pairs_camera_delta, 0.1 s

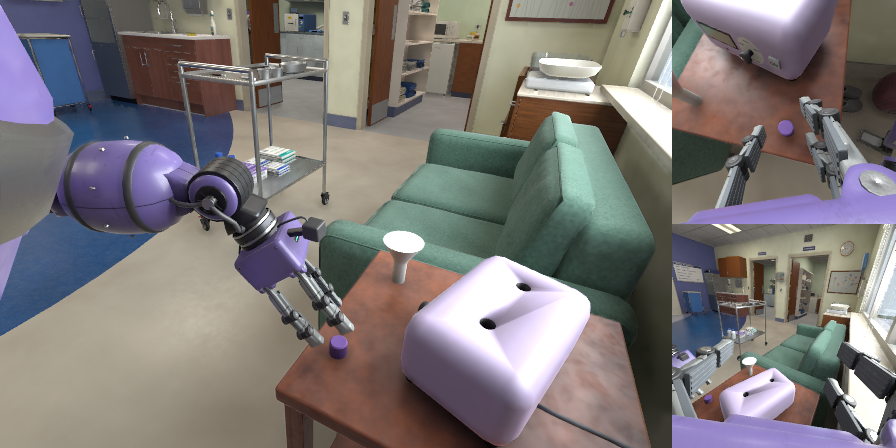R 350 -22 191, -3 -43 90, 98 15 11, 128. L -12 139 557, 55 75 36, -8 49 -87, 57. Camera 486, 3 -87 -49

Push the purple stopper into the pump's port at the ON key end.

R: position x=+0 y=+0 z=+0 | L: position x=+7 y=+18 z=+9
